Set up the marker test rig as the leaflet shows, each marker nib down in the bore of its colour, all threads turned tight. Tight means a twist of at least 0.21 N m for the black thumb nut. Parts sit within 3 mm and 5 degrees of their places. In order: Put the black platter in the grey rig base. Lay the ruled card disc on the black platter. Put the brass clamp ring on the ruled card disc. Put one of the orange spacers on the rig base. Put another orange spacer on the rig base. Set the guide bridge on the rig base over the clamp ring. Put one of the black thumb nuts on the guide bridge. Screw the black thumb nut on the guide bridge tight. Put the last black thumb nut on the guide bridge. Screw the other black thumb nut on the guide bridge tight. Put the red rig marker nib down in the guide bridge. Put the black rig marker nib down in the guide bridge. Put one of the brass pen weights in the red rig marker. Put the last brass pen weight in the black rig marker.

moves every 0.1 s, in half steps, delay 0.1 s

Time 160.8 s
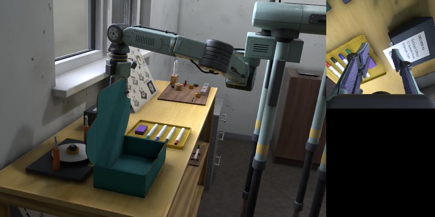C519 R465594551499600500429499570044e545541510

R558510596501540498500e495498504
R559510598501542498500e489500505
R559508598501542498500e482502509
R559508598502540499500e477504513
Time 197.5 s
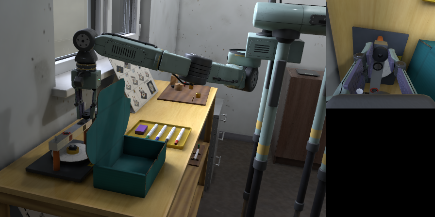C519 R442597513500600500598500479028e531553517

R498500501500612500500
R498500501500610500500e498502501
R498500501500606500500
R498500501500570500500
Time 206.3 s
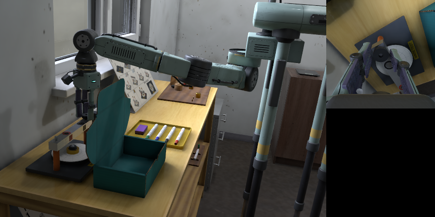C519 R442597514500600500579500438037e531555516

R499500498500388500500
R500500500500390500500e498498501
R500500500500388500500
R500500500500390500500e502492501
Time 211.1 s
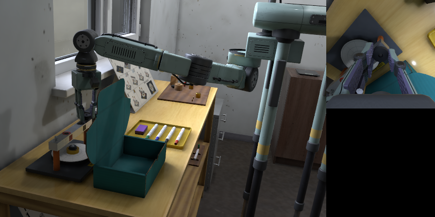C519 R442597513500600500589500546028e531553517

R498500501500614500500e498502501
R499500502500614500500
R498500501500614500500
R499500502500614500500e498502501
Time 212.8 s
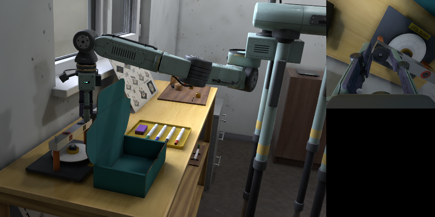C519 R442597513500600500530500404037e531555516

R501500502500394500500e498494501
R501500502500390500500
R500498500500388500500e502490501
R499500498500390500500
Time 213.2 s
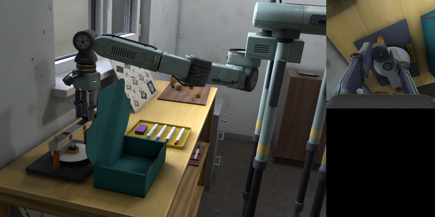C519 R442597514500600500585500447037e531554516

R499500498500386500500
R501500502500388500500e498498501
R500500500500388500500
R500500500500386500500e502492501
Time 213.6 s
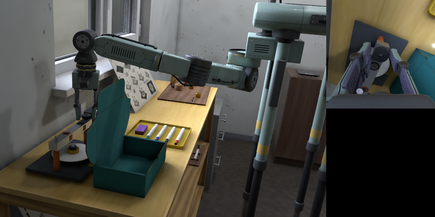C519 R442597514500600500598500522037e531554517

R500502500500388500500
R500500500500388500500e502490501
R500498500500390500500
R500498500500386500500
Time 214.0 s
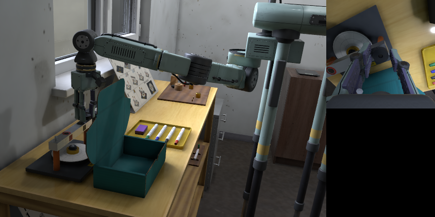C519 R442598514500600500553500585037e531553517

R500500500501386502500e501498498
R500502500500390500500
R500500500500390500500e502490501
R500500500500390500500
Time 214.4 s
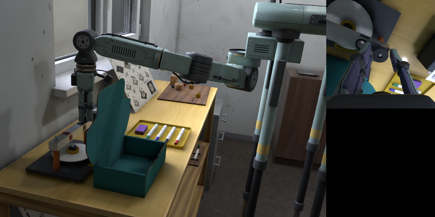C519 R442597513500600500476500597037e531552517

R500500500500388500500
R500500500500388500500e502494501
R500500500500390500500
R500498500500390500500e505486503
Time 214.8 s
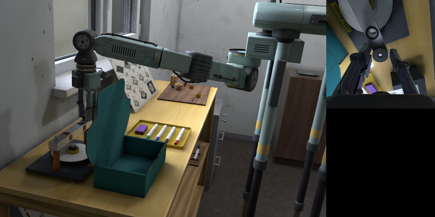C519 R442598514500600500414500551037e531551517

R500500500500386500500
R500500500500388500500
R500500500500388500500e504494501
R500500500500390500500
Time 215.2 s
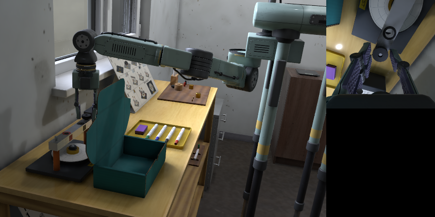C519 R442597514500600500403500474037e531549518

R500500500500390500500
R500500500500396500484e501492502
R500500500500430500500
R500498500498468501500
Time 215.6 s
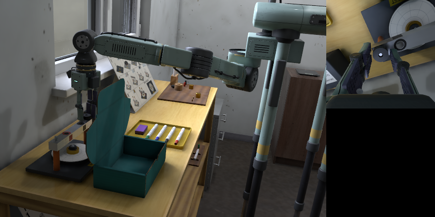C519 R442598514500600500449500414037e531548518

R500500500500498500500
R500500500500520500500
R500500500500556500500
R500500500500590500500e499506498
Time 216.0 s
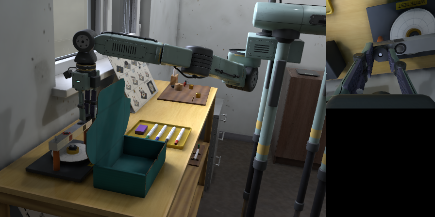C519 R442597513500600500457500410028e532547518

R500500500500610500490
R500500500500614500500e501504498
R500500500500612500500
R500500500500612500500e498506499
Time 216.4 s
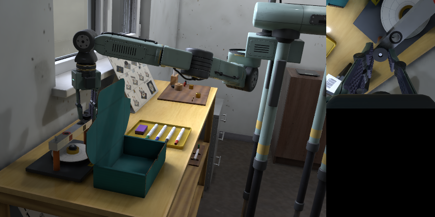C519 R442597514500600500413500450028e532549517

R500500500500612500500
R500500500500612500500e498506499
R500500500500614500500
R499500498500614500500e498504501
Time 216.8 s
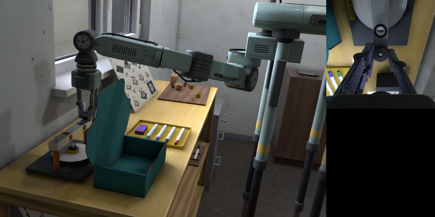C519 R442597514500600500407500536028e532550517

R498500499500614500500
R498500499500612500500e496504501
R498500501500612500500
R498500501500610500500e496504501
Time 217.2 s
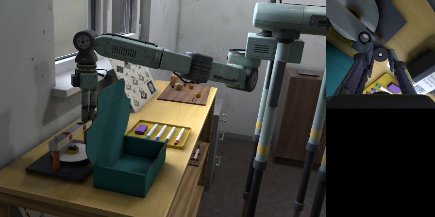C519 R442597514500600500462500592028e531552517

R498500501500614500500
R498500501500612500500e501500502
R498500501501614502500
R498500501501614502500
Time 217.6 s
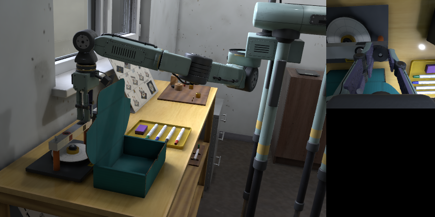C519 R442597513500600500538500593028e531552517

R498500501500612500500e500502500
R498500501500614500500
R498500501500612500500
R498500501500612500500e498504501
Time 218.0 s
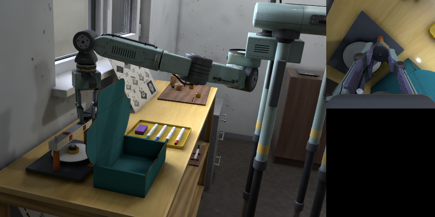C519 R442598513500600500593500537028e531553517

R499500502500612500500
R499500502500612500500e498500501
R499500502500614500500
R499500502500616500500
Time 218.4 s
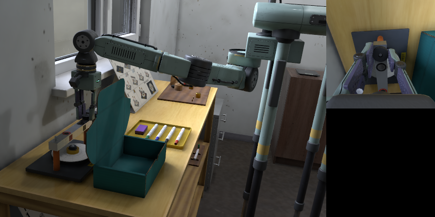C519 R442598513500600500592500460028e531554516

R499500502500612500500e498502501
R501500502500604500500
R501500502500570500500
R501500502500528500500
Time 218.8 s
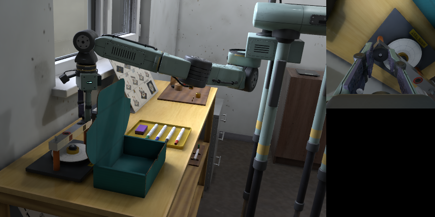C519 R442598513500600500544500410028e531555516

hold
hold
R501500502500502500510
R501500502500502500509
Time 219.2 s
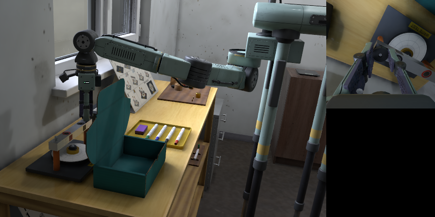C519 R442598513500600500524500403028e531555516

R501500502500494500500
R499500498500476500500
R499500498500438500500e501490502
R500500500500404500500
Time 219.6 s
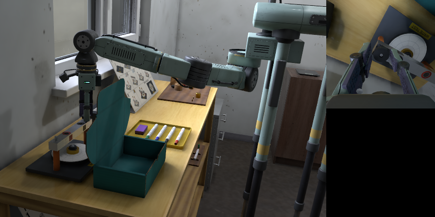C519 R442598514500600500529500404037e531556516

R500498500500388500500
R500500500502384499500e496500501
R500500500502384499500
R500500500500384500500e500494500
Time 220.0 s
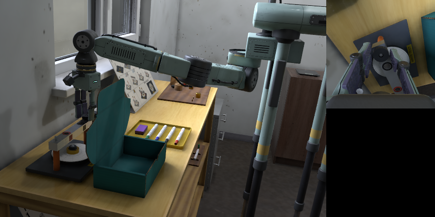C519 R442598514500600500586500449037e530555517

R500500500500384500500
R500500500500382500500e504490501
R502502499500384500500
R502500499500384500500
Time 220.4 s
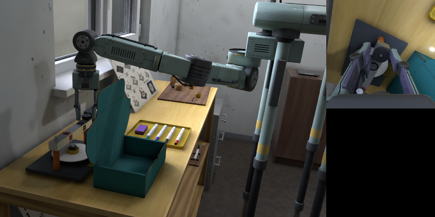C519 R442598514500600500596500528037e531554517

R500498500500384500500e500496500
R500500500500384500500
R500500500500384500500e501490502
R500502500500382500500
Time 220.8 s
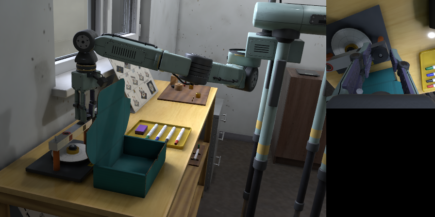C519 R442597514500600500554500584037e531553516

R498498501500382500500
R498500501502386499500e501494502
R500500500500384500500
R502500499500384500500
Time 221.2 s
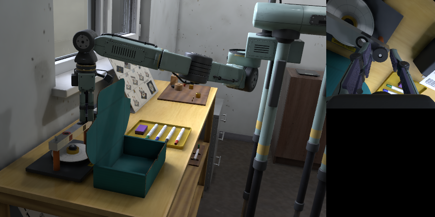C519 R442598514500600500463500593037e531552517

R500500500500384500500e502494501
R500500500500382500500
R500500500500386500500e503486503
R500500500500382500500
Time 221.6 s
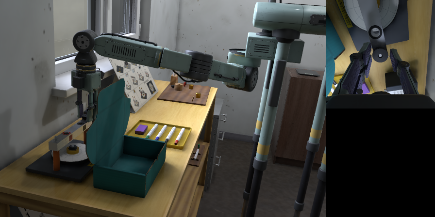C519 R442598514500600500407500537037e531550517

R500498500500386500500
R500500500500390500484
R500502500500426500500e502490501
R500500500500464500500
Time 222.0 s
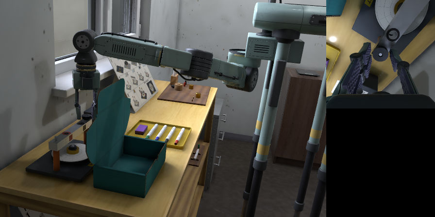C519 R442597514500600500409500459036e531549517

R500498500500498500500
R500498500500520500500
R500498500500556500500
R500498500500588500500
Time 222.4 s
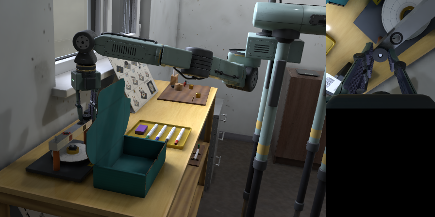C519 R442598514500600500414500450028e531548518

R500498500501608502490e501508496
R500498500501610502500
R500498500500612500500e500502500
R500498500500610500500
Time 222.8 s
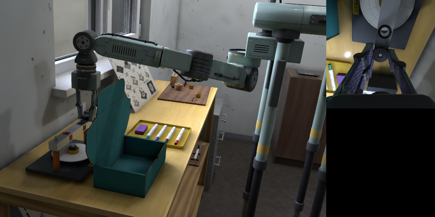C519 R442598514500600500401500517028e531550517

R500498500500612500500
R500498500500610500500e500504500
R500498500500612500500
R498498499500612500500
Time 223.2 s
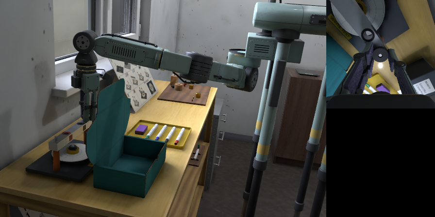C519 R442598514500600500442500581028e531551517

R498498499500612500500e496506501
R498498501501610502500
R498498501501610502500e501502498
R498498501501612502500
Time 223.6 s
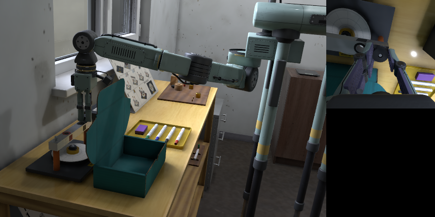C519 R442598514501600500517500598028e531553517

R498498501500612500500e499498502
R498498501500612500500
R498498501500610500500
R498498501502604499500e499500502
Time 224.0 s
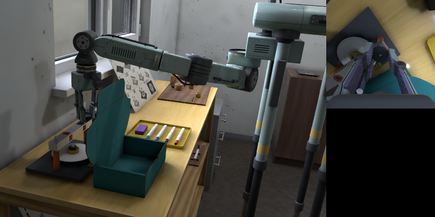C519 R442598513500600500582500557028e531553516

R498498501502570499500
hold
hold
R498498501500500500500
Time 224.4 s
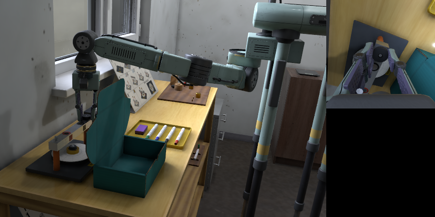C519 R442598513500600500599500511028e531554516

R498498501500502500500
R498498501500512500500
R499498502500524500500
R499498502500530500500
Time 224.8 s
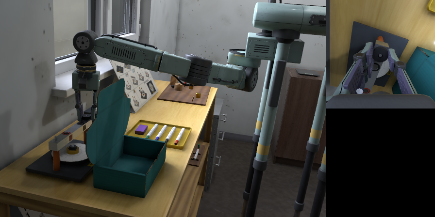C519 R442598513500600500600500505028e531554516

R499498502500530500500
R498498501500530500500
R498498501500532500500
R498498501500532500500
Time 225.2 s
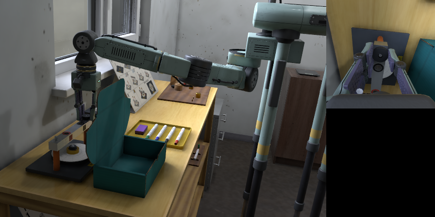C519 R442598513500600500599500483028e531554516

R499498502500532500500
R499498502500534500500
R499498502500532500500e502492501
R499498502500532500500
